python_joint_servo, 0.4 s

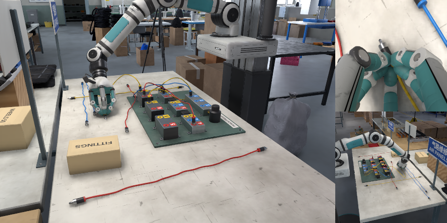R joints -5 70 64 52 54 63, 730 225 17, 2 64 -77, -3 -77 -64, 6, tips 0 -12 145, 10 -4 145, 7 9 145, -7 8 145, -11 -4 145. Torso joints 728. Base. Camera 818 1245 437, -31 -87 -39, -94 34 0
arm.servo_j([-0.096, 1.214, 1.114, 0.906, 0.940, 1.099])
arm.gripper.move(0.006)
arm.move_thumb(0.000, -0.012, 0.145)
arm.move_index(0.010, -0.004, 0.145)
arm.move_middle(0.007, 0.009, 0.145)
arm.move_ring(-0.007, 0.008, 0.145)
arm.move_little(-0.011, -0.004, 0.145)
torso.move(0.728)
base.move(0.000, 0.000, 0.000)

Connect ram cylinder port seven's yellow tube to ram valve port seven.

arm.servo_j([-0.095, 1.212, 1.113, 0.904, 0.942, 1.102])
arm.gripper.move(0.000)
arm.move_thumb(0.000, -0.005, 0.142)
arm.move_index(0.001, -0.001, 0.140)
arm.move_middle(0.000, 0.001, 0.140)
arm.move_ring(-0.001, 0.000, 0.140)
arm.move_little(-0.002, -0.001, 0.140)
